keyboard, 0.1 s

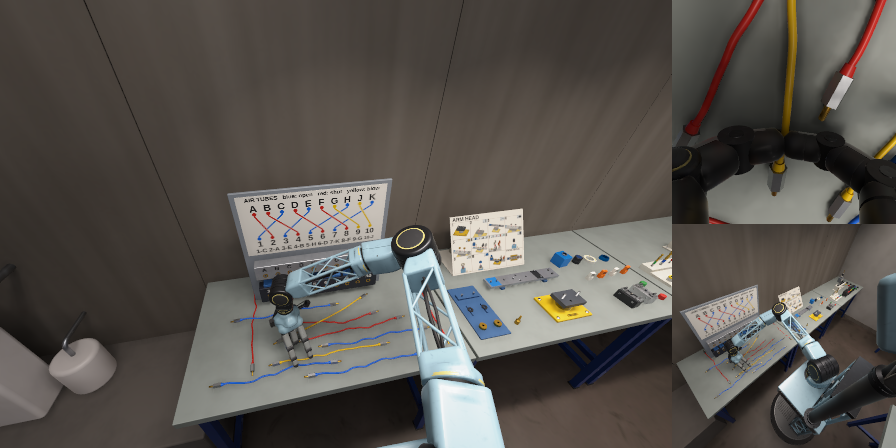R -186 985 601, -1 100 0, 56 0 -83, 0, tips 0 -11 158, 30 114 165, 0 8 159, -30 112 167. Base. Head -9 36. Camera 1004, 0 58 81, 100 0 0

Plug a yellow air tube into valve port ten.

> r6 w1 index 0 -2 2 ring 0 -2 2
